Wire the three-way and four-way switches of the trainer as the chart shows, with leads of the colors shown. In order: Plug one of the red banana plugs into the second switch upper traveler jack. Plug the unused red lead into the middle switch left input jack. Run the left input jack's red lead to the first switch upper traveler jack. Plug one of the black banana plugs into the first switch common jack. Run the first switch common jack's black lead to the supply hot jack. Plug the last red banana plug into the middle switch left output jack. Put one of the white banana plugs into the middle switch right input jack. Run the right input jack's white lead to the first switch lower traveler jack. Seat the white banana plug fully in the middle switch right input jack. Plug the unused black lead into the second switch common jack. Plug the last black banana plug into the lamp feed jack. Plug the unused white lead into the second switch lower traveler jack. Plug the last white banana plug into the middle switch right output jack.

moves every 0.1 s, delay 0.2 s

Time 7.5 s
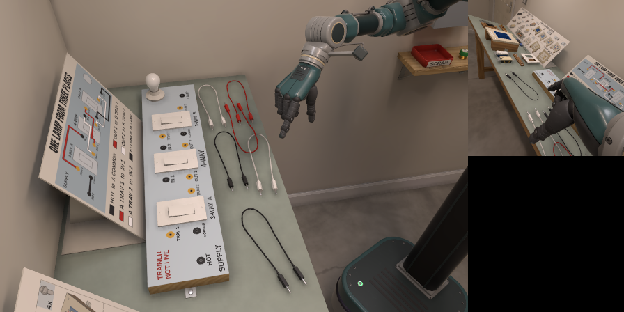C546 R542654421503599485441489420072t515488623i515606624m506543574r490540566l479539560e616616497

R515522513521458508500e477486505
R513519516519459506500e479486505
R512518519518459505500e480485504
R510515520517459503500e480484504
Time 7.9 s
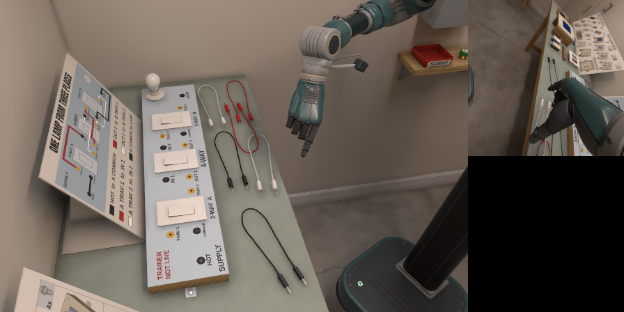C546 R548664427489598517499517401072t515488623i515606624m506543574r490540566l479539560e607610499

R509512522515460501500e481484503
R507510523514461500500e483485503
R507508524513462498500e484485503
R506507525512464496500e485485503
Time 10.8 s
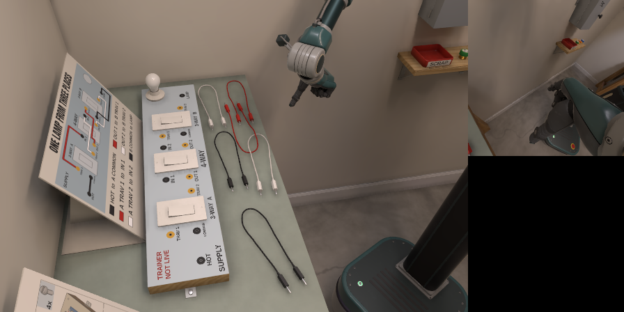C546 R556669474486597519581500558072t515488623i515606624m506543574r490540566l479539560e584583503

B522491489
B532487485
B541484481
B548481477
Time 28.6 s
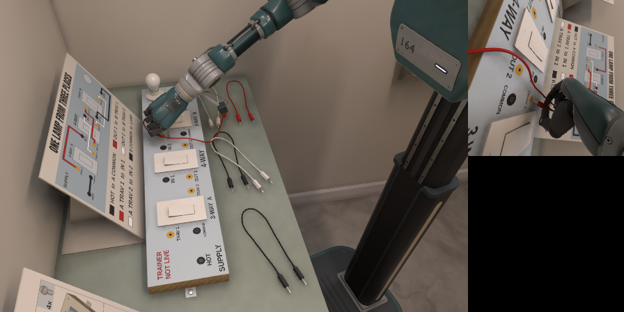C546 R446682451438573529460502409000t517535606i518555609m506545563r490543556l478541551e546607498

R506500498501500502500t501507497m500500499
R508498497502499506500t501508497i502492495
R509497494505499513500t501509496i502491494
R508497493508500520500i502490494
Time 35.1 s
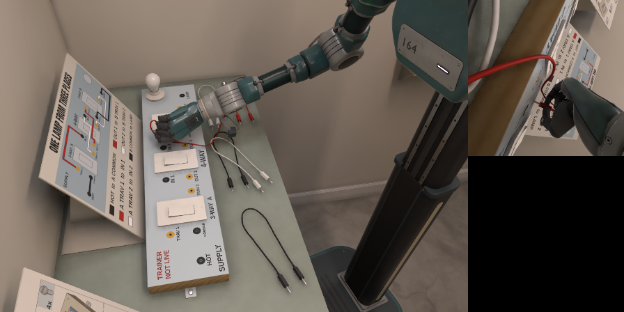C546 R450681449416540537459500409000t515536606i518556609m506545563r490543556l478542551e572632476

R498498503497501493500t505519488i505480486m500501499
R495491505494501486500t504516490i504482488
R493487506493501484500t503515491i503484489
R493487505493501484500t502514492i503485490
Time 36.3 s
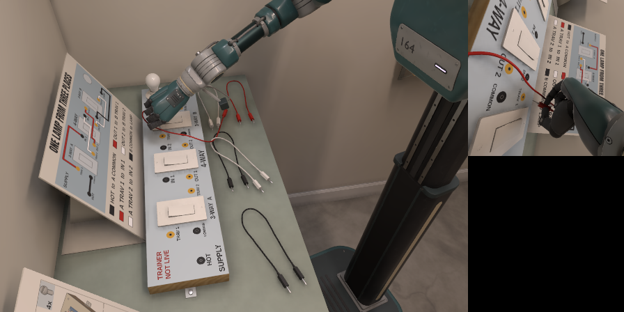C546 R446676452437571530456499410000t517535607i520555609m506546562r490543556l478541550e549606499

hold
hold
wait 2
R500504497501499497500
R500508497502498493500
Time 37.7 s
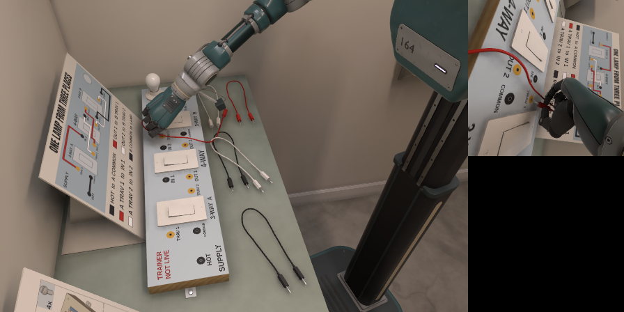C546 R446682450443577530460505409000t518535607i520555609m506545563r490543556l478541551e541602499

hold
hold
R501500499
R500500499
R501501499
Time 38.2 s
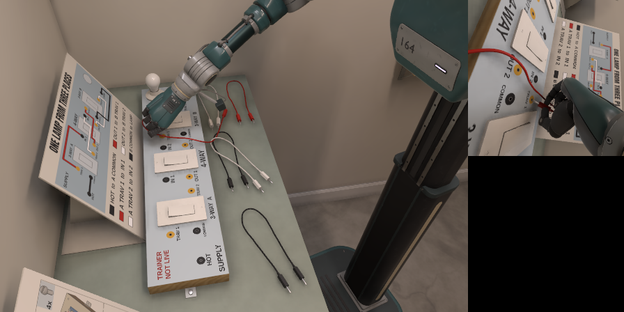C546 R445682450443577530460505409000t518535607i518555609m506545563r490543556l478541551e541602498

R503501499
R505502499
R505501499
R506500499501500503500
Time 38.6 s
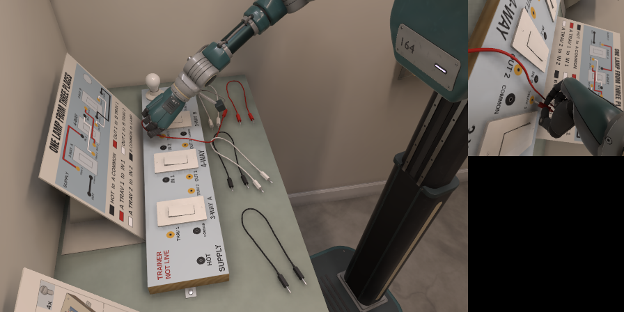C546 R446683450443577530460505409000t517535607i518555609m506545563r490543556l478541551e541603498

R508498498503500507500
R510498496506500514500t501507497
R511499495508500521500t501508496i502492495
R511500495510501525500t501509496i502491495
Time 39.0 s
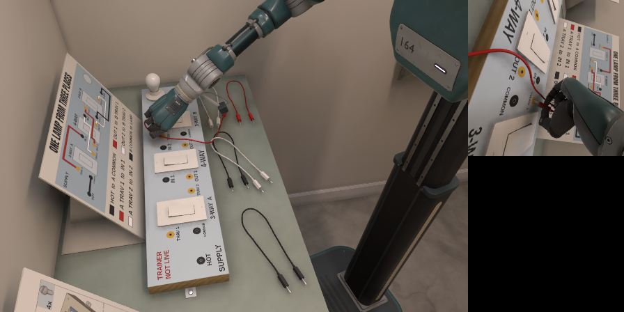C546 R447682450438572532459505409000t517535607i518555610m506545563r490543556l478541551e550611496

R511501496510501524500t501510495i502490494
R508502498507501515500t502511495i502489493
Rt502512494i502488492
R501502501501500502500
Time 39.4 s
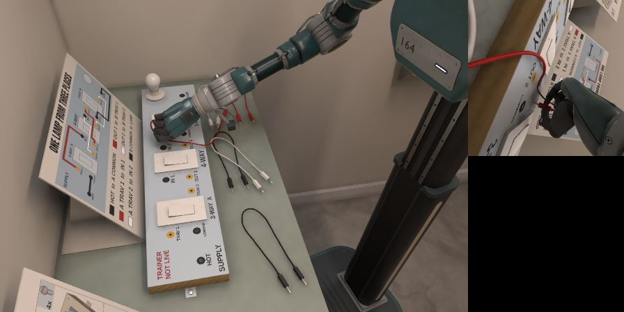C546 R451681450420545540457504410000t517535607i519555610m506545563r490543556l478541551e571630479

R502502500m500501499
R503501499
Rt502514492i503486490
R501500501t503520487i504480485m500499501
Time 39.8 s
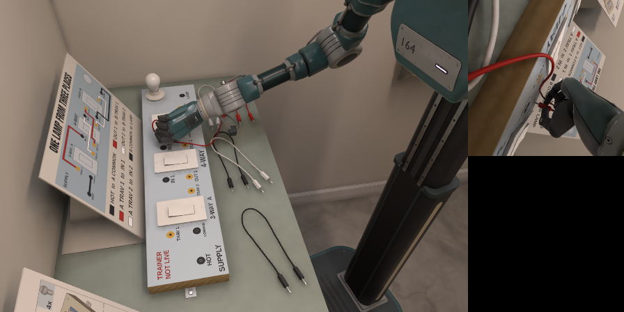C546 R451682450419542541457504410000t517535607i519556610m506545563r490543556l478541551e572631477

R500501502t503523485i505478483
R500502501
R501504500i506478482
R503505500t504522485m500501499
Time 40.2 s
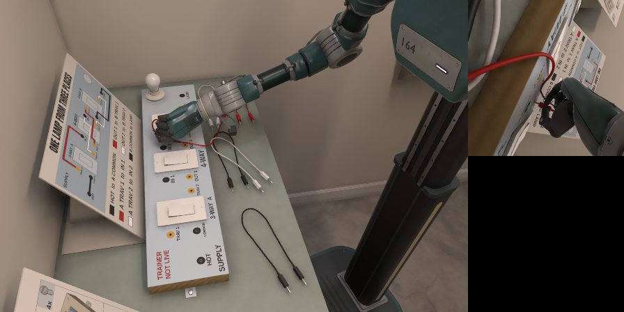C546 R450682451419542541457504410000t517536607i518556610m506544563r490543556l478541551e571631477

R505506500
hold
hold
hold
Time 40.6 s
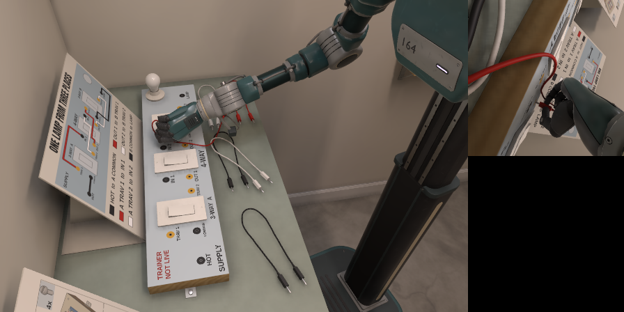C546 R451683451419541541457503410000t517536607i518556610m506545562r490543556l478541551e572632476

R503503501
R503505502
R504507502
R505510503
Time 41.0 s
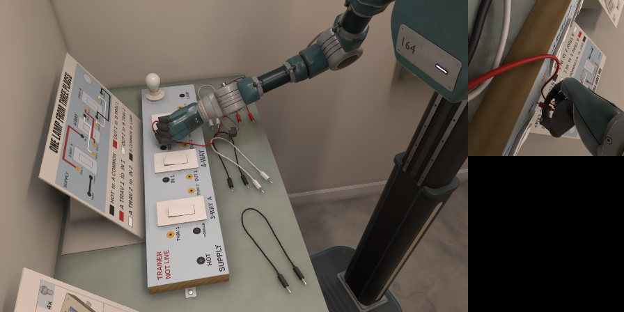C546 R451683451418541540457503410000t517537607i518556610m506545562r490543556l478541551e572632476

R506512503
R506512503
R506512503
hold
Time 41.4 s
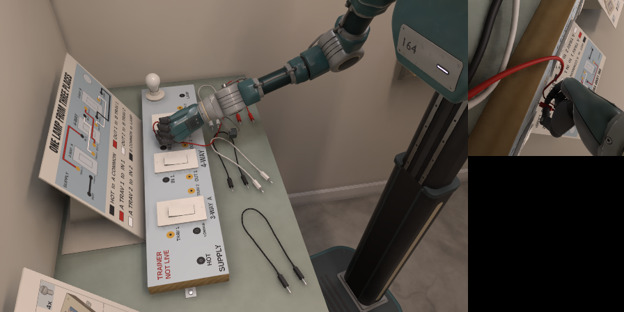C546 R451685451418541540457503410000t516537607i518557610m506545562r490543556l478541551e572633475

hold
R503501501t504518488i505479484
R502496499t503516490i504481486
R501495498t503515491i504482488
Rt503513492i504483489
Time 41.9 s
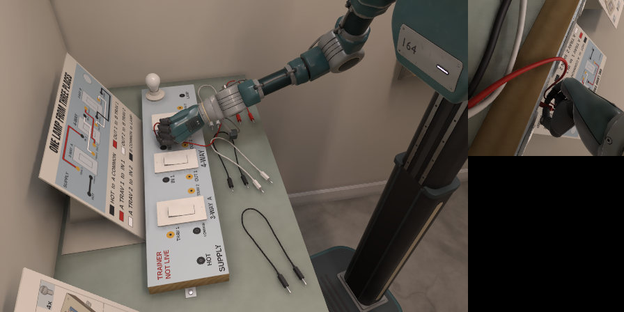C546 R451685451419542540457503410000t516537607i518556610m506545562r490543556l478541551e572632476

Rt502513493i503484490
Rt501512493i503485490
Rt501512493i503486490
Rt501507496i502491493m500499503r500499502l500500501
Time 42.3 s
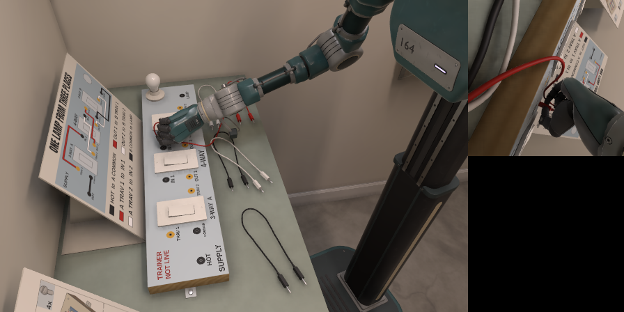C546 R451685451419542541457504410000t518537607i519556611m506545562r490543556l478541551e572632476

Rt500498499i500502496m500499506r500499503l501499503
Rt499492499i499509497m500498508r500498508l501498507
Rt499490500i499510498m500500506r500498507
Ri498508500m500500506
Rt500497500i499503500r500499503l500500502
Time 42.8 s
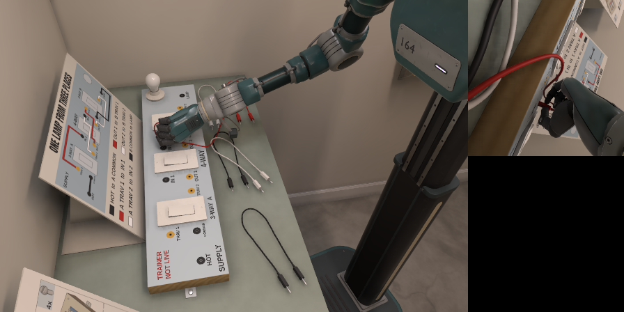C546 R451684451419542541457504410005t518532606i519562607m506543569r490541562l479540556e572632476

hold
R501499499
R505497498l500500501
R509494496
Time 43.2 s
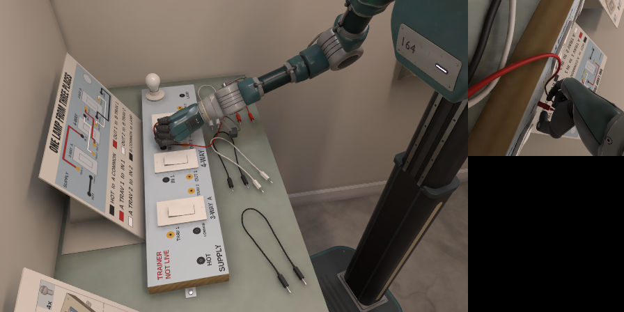C546 R451684451419542541457504410013t518527606i517567608m506544574r490540566l479539559e572632476

R515492493499500498500
R519491491498500496500
R521488491497500493500
R521485490496500491500
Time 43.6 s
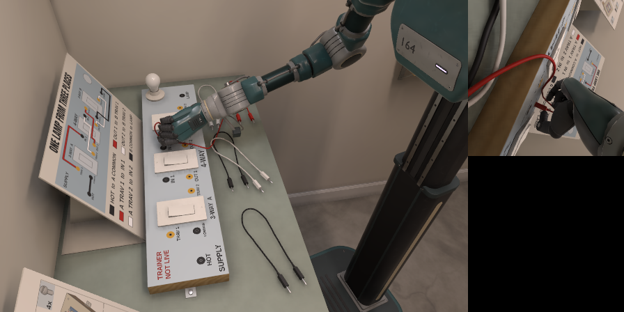C546 R455682449420544540457504410013t518527606i517567608m506544574r490540566l479539560e576630479

R517481492496500490500
R513481494496500490500
R507487496497500493500
hold
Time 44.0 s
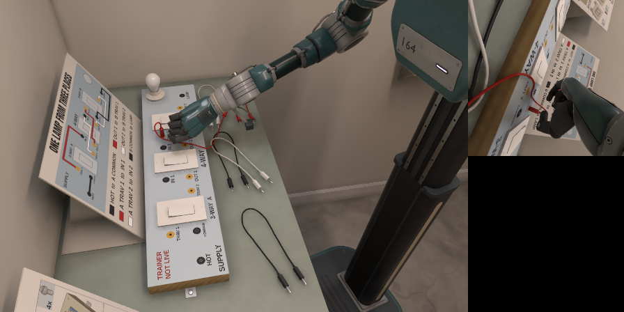C546 R463675445426555538457504410013t518527606i517567608m506544574r490540566l479539560e574621491

hold
hold
hold
hold
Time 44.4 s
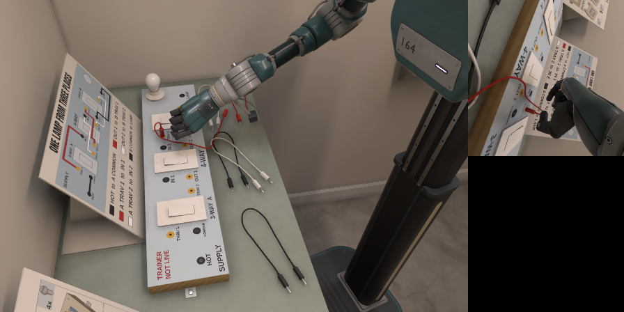C546 R464673445428559536458504410013t518527606i517567608m506544574r490540566l479539560e572619493

hold
R507498500499502499500
R515495502499505498500
R528494508497512494500
R536493515494518490500
R536497525491524485500
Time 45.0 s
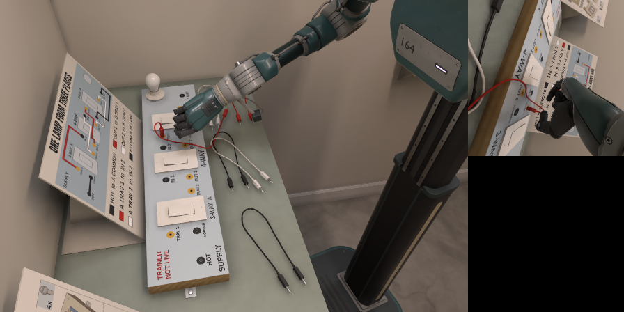C546 R470672446434563541450504413013t518527606i517567608m506544574r490540566l479539560e578619492

R532502533487527481500e520495501
R528506538483527478500e513489507
R526508538481525478500e508482514
R524507536480521481500e506477518
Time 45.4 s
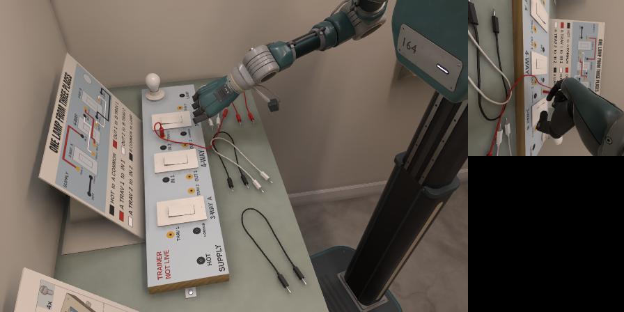C546 R486673459469584545424506435013t518527606i517567608m506544574r490540566l479539560e588617493

R522506533480517484500
R520504530480514487500
R517503527481512490500e507475515
R515504524482510493500e510484507
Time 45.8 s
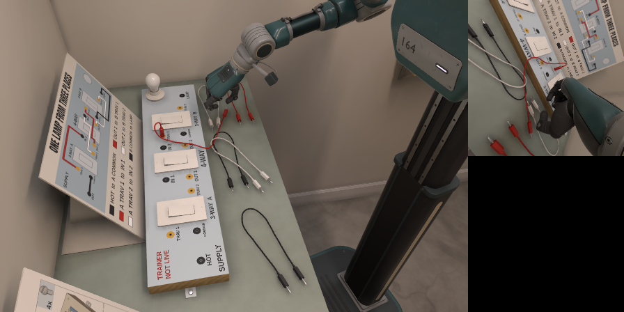C546 R496676473500598522411510455013t518527606i517567608m506544574r490540566l479539560e591606501

R514505522483508495500e513495499
R513506520484507496500e513505493
R512509517484506498500e512512488
R510516514485505499500e507515487
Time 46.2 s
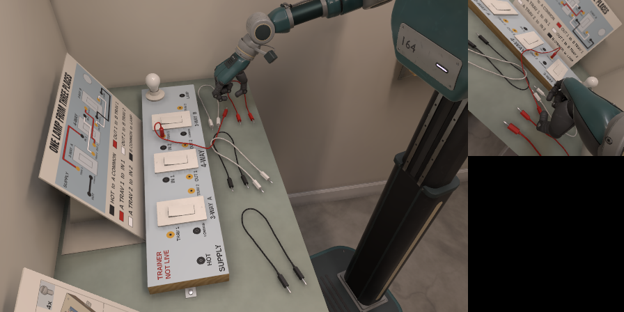C546 R503678482509599496407507464013t518527606i517567608m506544574r490540566l479539560e597603501

R509522511488504500500
R505522506493502500500
R502518502497501500500
R501510500
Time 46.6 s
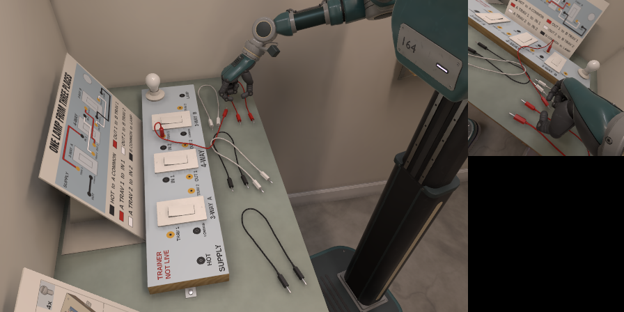C546 R507685486509597477405501469013t518527606i517567608m506544574r490540566l479539560e599609496

R500503499500500500500
hold
hold
hold
hold
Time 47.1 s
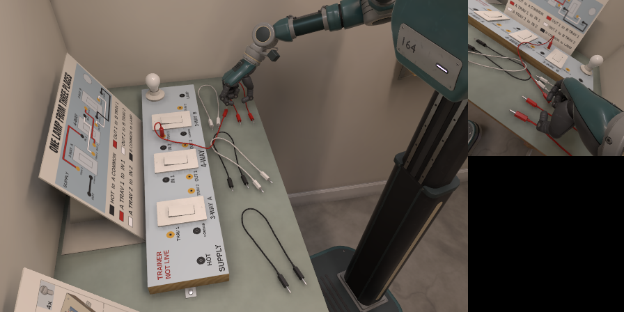C546 R507688486509597476405501469013t518527606i517567608m506544574r490540566l479539560e598611495

hold
hold
R499500498
hold
hold
R500499499
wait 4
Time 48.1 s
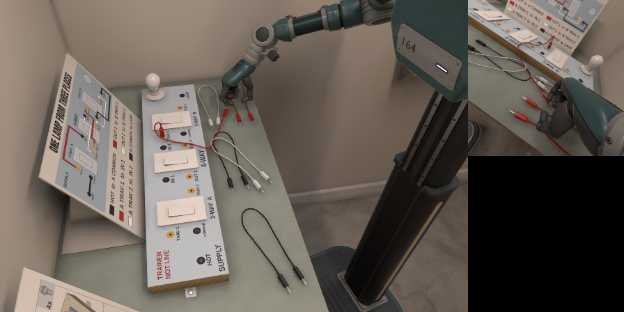C546 R506688486509597476405501469013t518527606i517567608m506544574r490540566l479539560e598611495

R501507493500497500500
R501514486500494500500
R501518483500493500500
R501518485501493500500
R501515490501495499500
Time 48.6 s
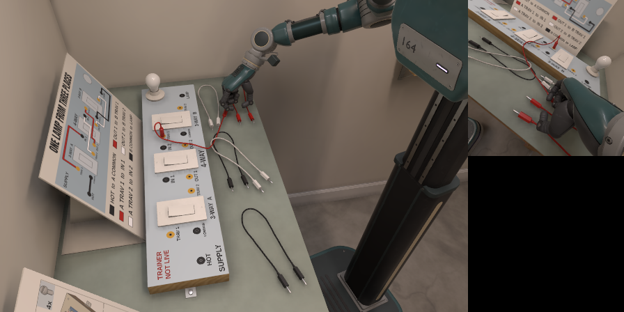C546 R507693482510597477407501462013t518527606i517567608m506544574r490540566l479539560e596613494

R500511495
R500506498500499500500
hold
Rt499500501
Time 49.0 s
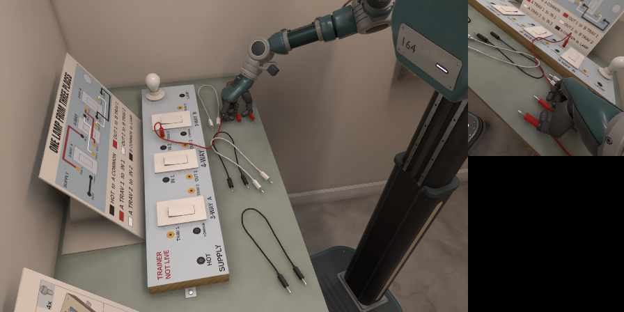C546 R507697480512597478409501458013t518527606i517567607m506544574r490540566l479539560e594615492

hold
hold
hold
Rt499504501i500496501
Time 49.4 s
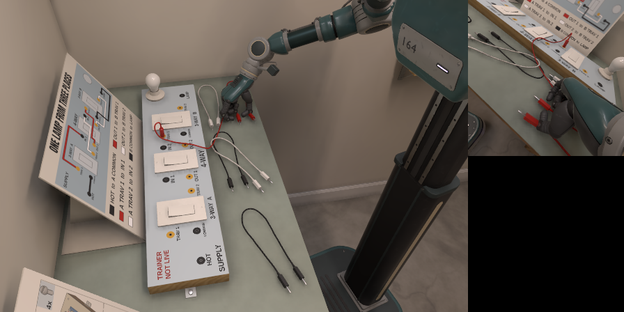C546 R507697480512597478409502458013t518527606i517567607m506544574r490540566l479539560e593615492

hold
Rt500505500i501495500
Ri501495500
Ri501495500
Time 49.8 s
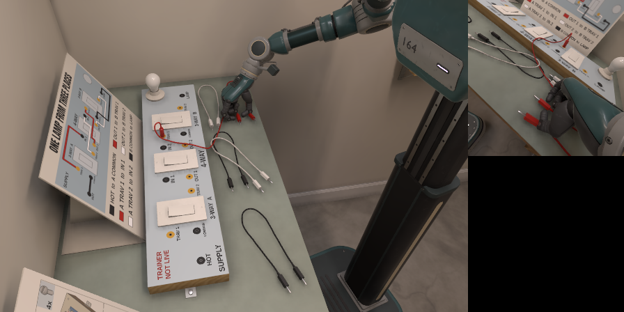C546 R507697480512597478409502458009t518529606i518563608m506544574r490540566l479539560e593615493

Ri500495500
Rt499503500i500495500
Rt499504500i500495500
Rt499501500i500499500
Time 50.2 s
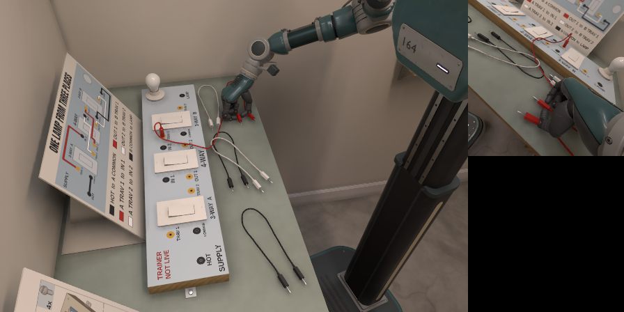C546 R507697480512597478409501458004t518532606i518557608m506544574r490540566l479539560e593615492

Rt500505498i501495497m500500498r500501498l500500498
Rt501509496i502492495m500500497r500500497
Rt501510496i502491495m500500497r500500497l501500497
R501501498t500506498i501494498m500500497r500500497
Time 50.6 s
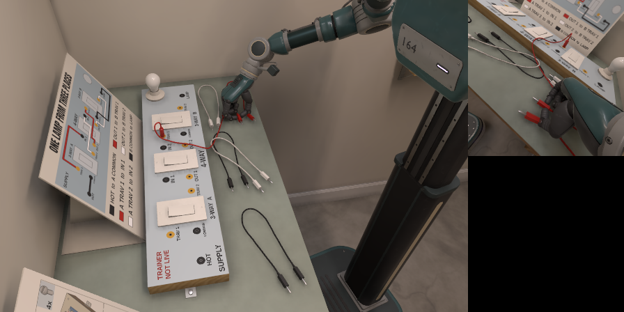C546 R507697480512597478409501458001t518534606i519556607m507544572r490540565l478539558e594615492

R501498498t500503499i500496499m500500497r500500497l501501498
R501495499m500500497l500500498
R500491499
R500488499
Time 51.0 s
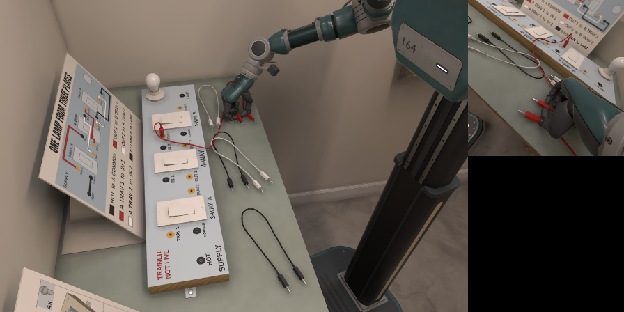C546 R507696480512597478409501458000t518534606i519556608m507544568r490540561l479540556e594615493

R500485499t500504498i501495497r500501499l500501500
R500483499
R500482499t500506498i501493497m500500499r500501499l500501499
R500485499
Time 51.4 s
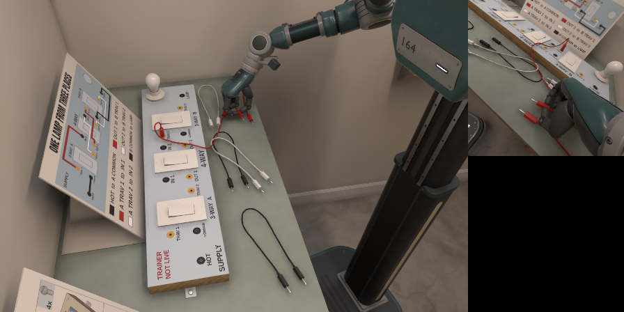C546 R507691480512597478409501458000t518535606i519556608m507544568r490541560l479540555e596612495

R500491499t500507497i501492496m500500498r500501498l500500498
Rt501509496i502491495
hold
Rt501510495i502490494m500501498r499501498l500501499
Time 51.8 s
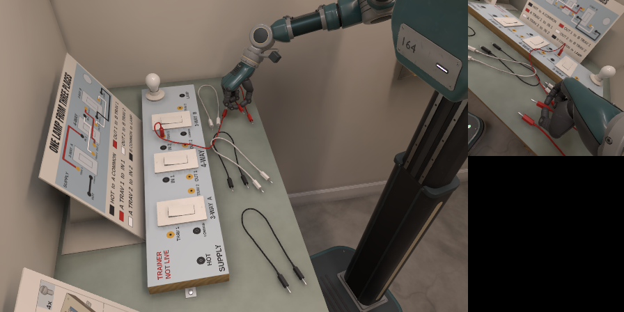C546 R507686480512597478409501458000t518534606i519555608m507544566r490542559l478541553e597610496

hold
hold
hold
hold
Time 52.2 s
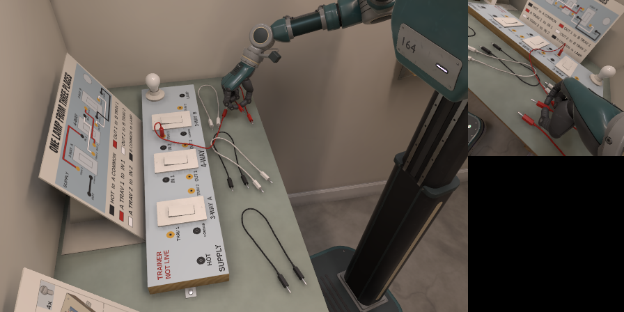C546 R507686480512597478409501458000t518535606i519555608m507545564r490543557l478542552e597610496

R500492498
R500482498m500500499r500501499l500500499
R499467498
R498453497500500501500e508486507
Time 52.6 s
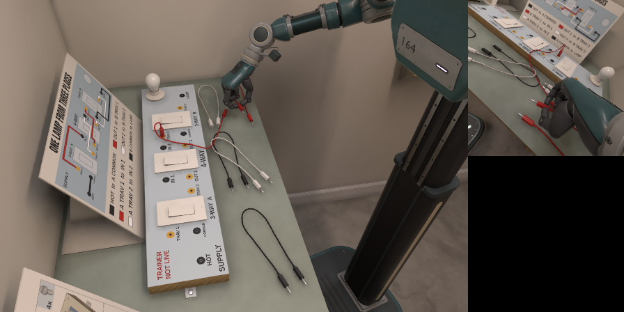C546 R507683480512597478409501458000t518534606i519555608m507545564r489543557l478542552e598608497

R498443496e511494499
R498439495500500501500e509504493
R495437492500500502500e503511491
R492440487500500503500e496506498
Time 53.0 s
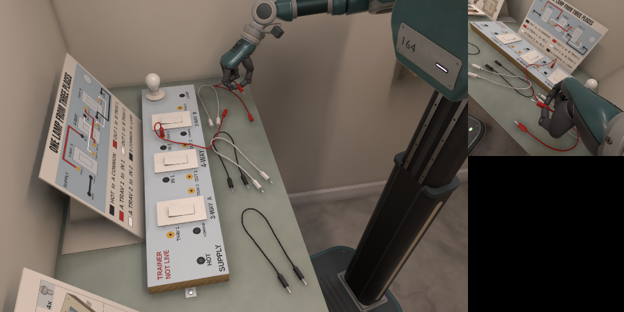C546 R506661479510597479409500458000t518534606i519555608m507545563r490543556l478542551e602605497

R484451476500500505500
R476465464501499507500
R469487454502497510500
R466505449504495512500
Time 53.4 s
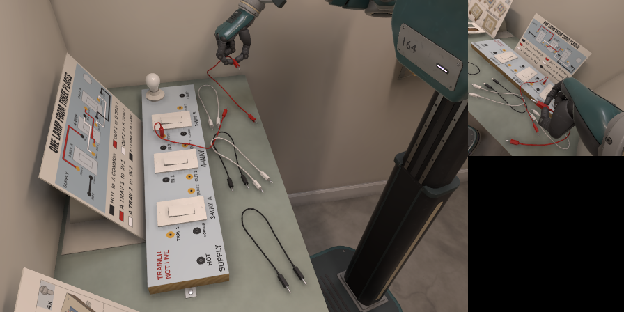C546 R500640470503598480410494458000t518534606i519555608m507545563r490543556l478542551e598607497

R466513448507493514500
R467513449509491515500
R469513452511488516500
R472513455513487516500
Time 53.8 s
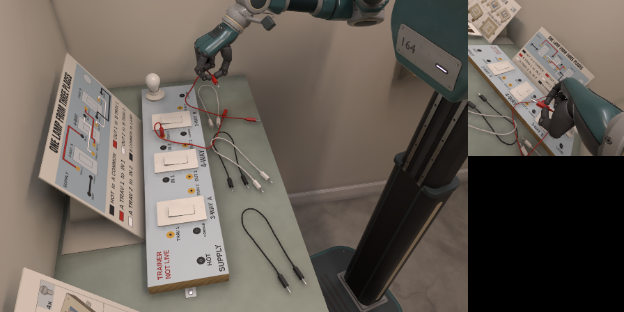C546 R485644449487598488416483448000t518535606i519555608m507545563r490543556l478542551e585615495

R474513459515486516500
R475514461515485516500
R476517462517484517500
R477519461518483517500
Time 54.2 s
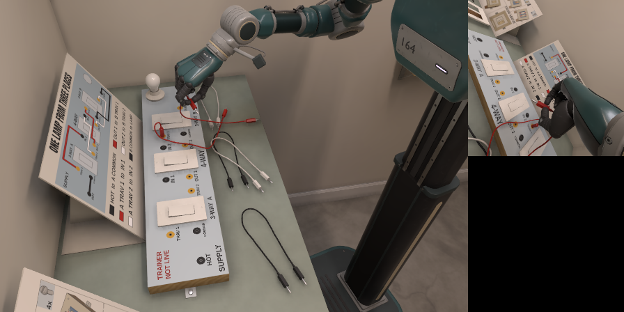C546 R472650433466594503433478429000t518534606i519555608m507545563r490543556l478542551e571621491

R476525460521482519500
R475532461522481520500
R478539466521483518500
R481541474518486515500
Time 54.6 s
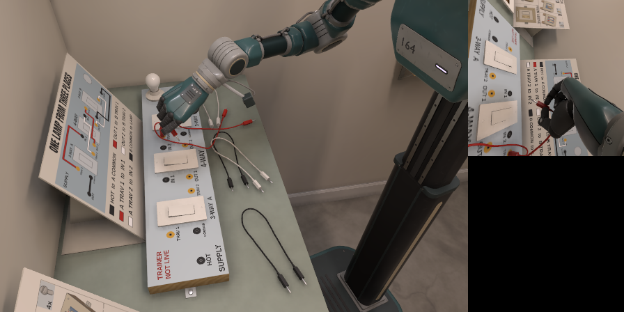C546 R460659417441579516459488410000t518534606i519555608m507545563r490543556l478542551e560627483

R488534484511491509500
R494523492505496504500
R499512498
R501504499
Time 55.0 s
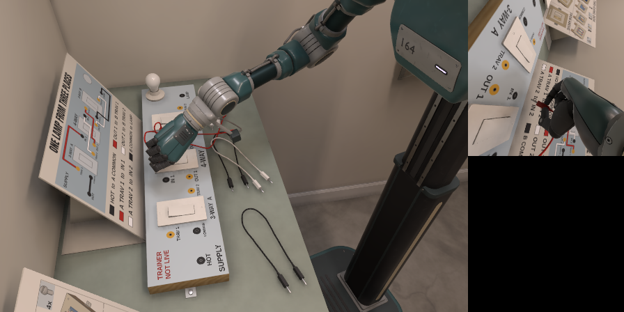C546 R453673410429567521472500404000t518534606i519555608m507545563r490543556l478542551e555630475

hold
R501500499
hold
hold
